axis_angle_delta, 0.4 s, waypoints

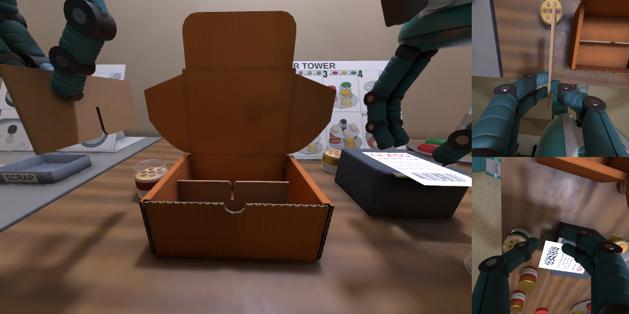R 380 -188 128, 6 -5 -100, 96 28 5, 30, tips 0 -24 146, 12 23 147, -12 23 147. L 342 147 188, 7 7 -99, 0 -100 -7, 0, tips 0 6 145, 12 -7 146, -12 -7 146. Base. Head 2 21. Camera 200 3 177, 93 3 -36, 3 -100 0

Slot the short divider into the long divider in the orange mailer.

right position: -1.3 -10.8 0.5; rotation: -0.29 0.00 0.96 12.1; gripper: 3.0; thumb: 0.0 0.0 0.0; index: 0.0 0.0 0.0; middle: 0.0 0.0 0.0
left position: 1.9 -10.3 -3.6; rotation: -0.50 -0.74 0.46 1.1; gripper: 0.1; thumb: 0.0 -2.2 -1.2; index: 0.0 2.0 -1.1; middle: 0.0 2.1 -1.1
base: 0.0 0.0 0.0
